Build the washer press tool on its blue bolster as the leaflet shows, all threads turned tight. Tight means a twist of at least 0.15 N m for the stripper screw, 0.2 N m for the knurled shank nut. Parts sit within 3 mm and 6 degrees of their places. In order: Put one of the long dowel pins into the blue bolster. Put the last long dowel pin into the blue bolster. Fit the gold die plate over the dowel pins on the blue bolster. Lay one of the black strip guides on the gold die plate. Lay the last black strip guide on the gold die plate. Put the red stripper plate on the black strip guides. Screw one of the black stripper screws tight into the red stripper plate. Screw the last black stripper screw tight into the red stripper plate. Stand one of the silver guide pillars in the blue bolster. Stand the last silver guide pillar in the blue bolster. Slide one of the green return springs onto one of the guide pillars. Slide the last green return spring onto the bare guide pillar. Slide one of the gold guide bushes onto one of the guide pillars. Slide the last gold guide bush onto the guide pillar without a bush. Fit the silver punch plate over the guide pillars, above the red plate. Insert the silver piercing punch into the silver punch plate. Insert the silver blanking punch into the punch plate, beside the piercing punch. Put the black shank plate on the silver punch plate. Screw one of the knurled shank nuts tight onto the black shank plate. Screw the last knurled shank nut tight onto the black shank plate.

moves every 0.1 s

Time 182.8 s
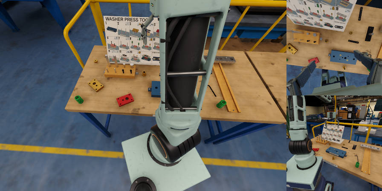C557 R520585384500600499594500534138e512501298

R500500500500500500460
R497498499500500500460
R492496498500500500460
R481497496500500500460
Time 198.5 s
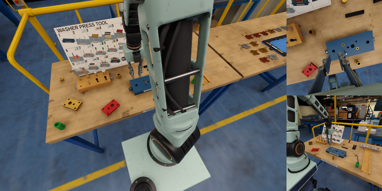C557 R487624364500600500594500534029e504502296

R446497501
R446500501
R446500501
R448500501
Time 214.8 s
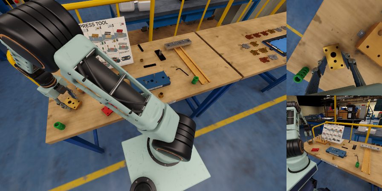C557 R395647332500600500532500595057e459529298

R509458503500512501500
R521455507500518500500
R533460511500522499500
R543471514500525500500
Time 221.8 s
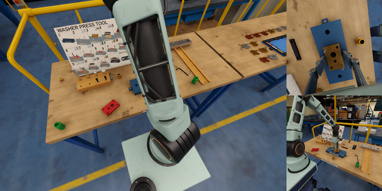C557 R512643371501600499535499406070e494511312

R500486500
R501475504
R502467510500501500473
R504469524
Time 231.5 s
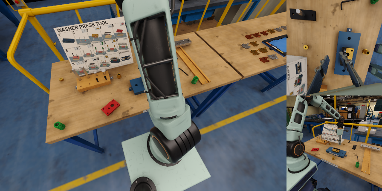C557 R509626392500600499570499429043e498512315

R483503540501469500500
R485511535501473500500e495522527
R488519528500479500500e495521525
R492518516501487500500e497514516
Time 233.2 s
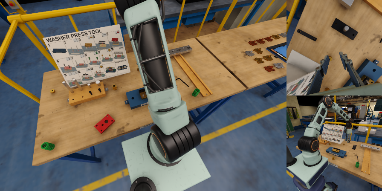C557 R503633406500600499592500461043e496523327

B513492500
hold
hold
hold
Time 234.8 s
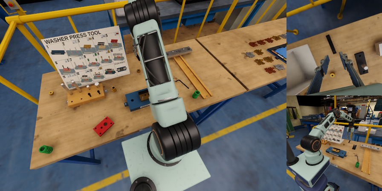C557 R492638431500600499594500533043e499543346

R494516515501488500500
R497515507
R499510501501499500500
R500504500
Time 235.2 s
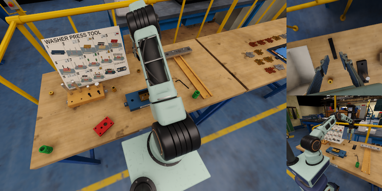C557 R491644434500600500591500541043e499549350

hold
R500500500500500500500
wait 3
R501505499
R501509499499500500500
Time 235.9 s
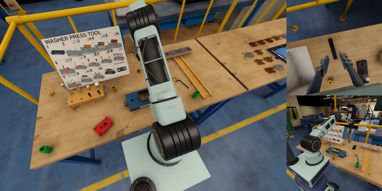C557 R491644434500600500591500541043e499549350

R501514499
R500515500
R500512500
R500507500
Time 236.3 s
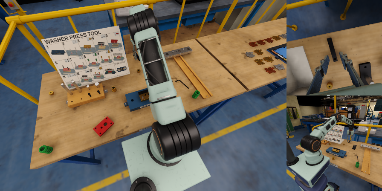C557 R491650434500600499591500541043e499552351

hold
hold
R500500500500500500466
R500500500
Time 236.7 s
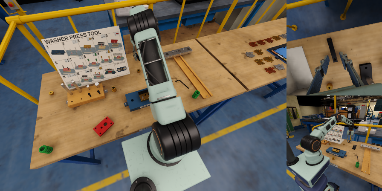C557 R491651434500600499591500541040e499553351

hold
hold
hold
hold
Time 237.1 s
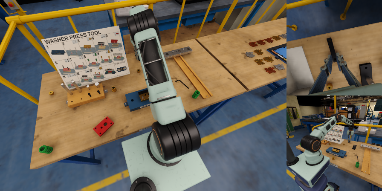C557 R491651434500600499591500541017e499553351

hold
hold
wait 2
R500493500
R500486498500502500500
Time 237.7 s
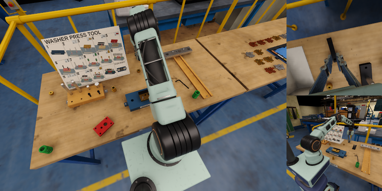C557 R491650434500600499591500541016e499552351

R503478487500509500500
R506475474500518500500
R508475464501525500500
R509481459500530500500e490459468
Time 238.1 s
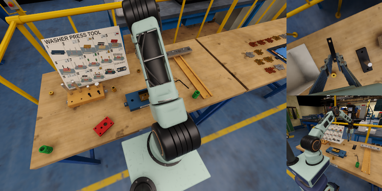C557 R494640424500600501598500518016e498537342

R510486458499532500500
R510488458499531500500
R509491459499527500500
R508495464499521500500
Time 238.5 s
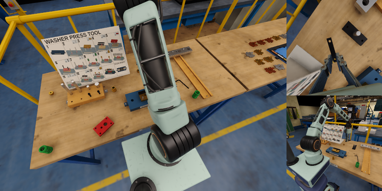C557 R498635406500600501596501473016e495522328

R505501477499513499500
R502504491499505499500
R501504498
hold
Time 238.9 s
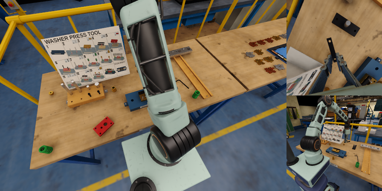C557 R499636399501600500592499461016e494520324

hold
hold
B499501500
B492505500
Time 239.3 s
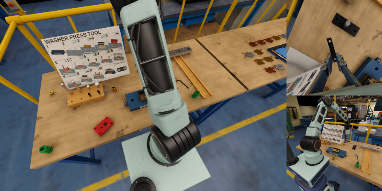C557 R499636399501600500592499461016e494520325

B479512500
B465520500
B457525500
B457525500
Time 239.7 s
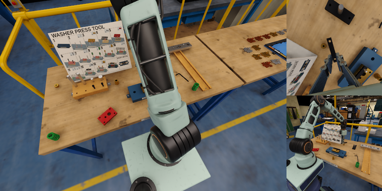C557 R499636400500600500592500461016e495520328

B462522500
B473516500
B487508500
hold
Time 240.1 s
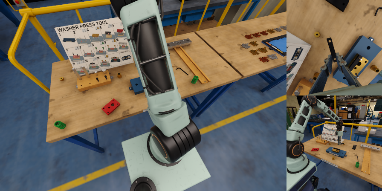C557 R499635400501600501592500461016e495519325

hold
hold
hold
hold
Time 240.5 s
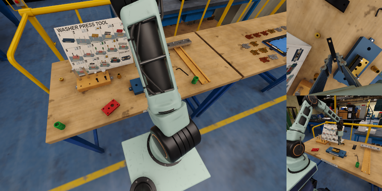C557 R499636400501600500592500461016e494520325

R501495497500502500500
R502491491500506500500
R505488479500513500500
R507488468500520500500
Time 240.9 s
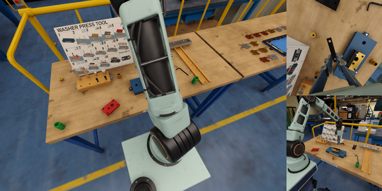C557 R501632393500600500586500448016e495516320

R508489463500526500500
R508492462500528501500
R509494461499529501500
R509496462499528500500
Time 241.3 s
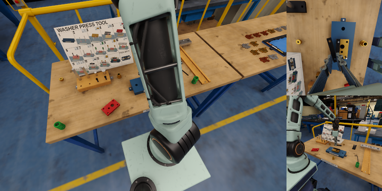C557 R505628377499600501557501418016e497508307

R508499465499524500500
R507502469499519500500
R505507480499512500500
R502510490500506500500
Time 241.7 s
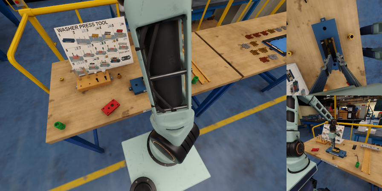C557 R507630365499600500535501406016e500503298

R500509497
R500504500
hold
R500500500
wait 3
R500501500
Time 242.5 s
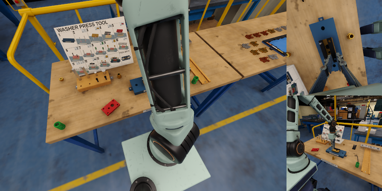C557 R507632365499600501535501406016e500504299

R500502500499500499500
R500503500
R500504500
R500504500
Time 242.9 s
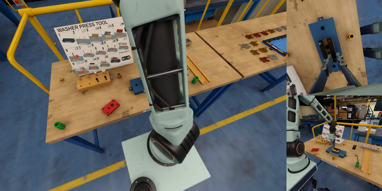C557 R507634365500600500535500406016e499505300

R500503500
R500503500
R500504500
R500504500
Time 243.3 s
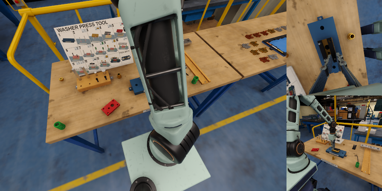C557 R507635365500600500535500406016e498505301

R500505500
R500505500
R500505500
R500505499
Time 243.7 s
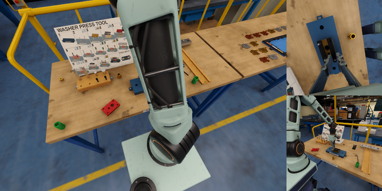C557 R507638365500600500535500406016e497506303

R501505499
R501504500
R500504500
R500504500
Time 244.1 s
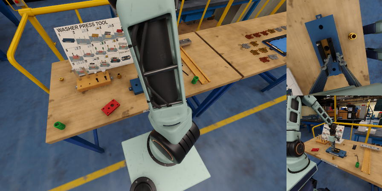C557 R507639365500600500534500406016e497507304

R500503500500500500500
hold
hold
R500502500500500500513
R500501500
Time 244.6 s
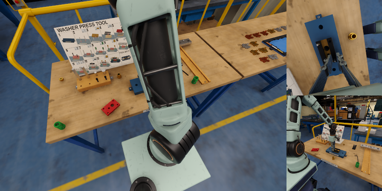C557 R507640365500600500534500406020e497507304

R500500500
hold
hold
hold
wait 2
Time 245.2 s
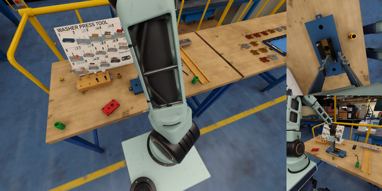C557 R507640365500600500534500406030e497507304

R500494500
R498486498
R490479492500498500500
R479476485500495500540
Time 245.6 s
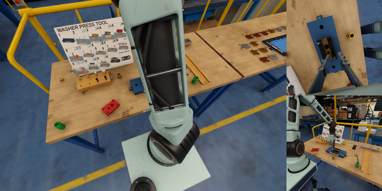C557 R506634363500600500536500407030e499504299

R468481478500493500540
R460489473500491500540
R456495470499490500540
R457497470499489500537
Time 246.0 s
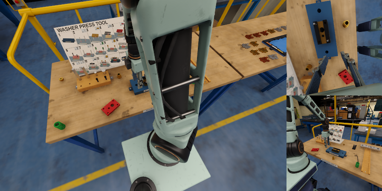C557 R490628353500600500547500412060e503500288

R456499469499488500500
R456500469500488501500
R456502470500488501500
R457505470499488501500
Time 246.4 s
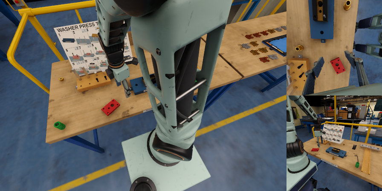C557 R471628339500600500562500422084e503499283

R458510471499489500500e481504493
R462515473500491500500e476506494
R470521479500493501500
R479525486499495501500
